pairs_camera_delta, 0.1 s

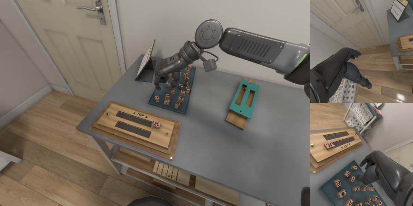R 39 -61 480, -5 59 80, -100 0 -6, 16, tips 15 25 124, 16 69 126, 7 43 74, -10 41 66, -22 40 59. L -387 -13 157, -5 66 75, 20 74 -64, 96, tips 15 12 123, 21 -106 124, 4 -106 125, -13 -107 122, -28 -104 102. Base. Head -12 35. Camera 405, 5 -66 -75

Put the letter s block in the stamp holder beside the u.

R: position x=+10 y=-25 z=+27 rotation rx=-2.5 ry=+12.1 rz=+14.5 grip=-1 thumb thumb_x=+0 thumb_y=+0 thumb_z=+0 index index_x=+0 index_y=-1 index_z=+0 middle middle_x=+0 middle_y=+0 middle_z=-1 ring ring_x=+0 ring_y=+0 ring_z=+0 little little_x=+1 little_y=-1 little_z=+1 | L: position x=+0 y=+0 z=+0 | base forward=+0 left=+0 turn_left=+0.0 | head pan=+0.1 tilt=-0.1
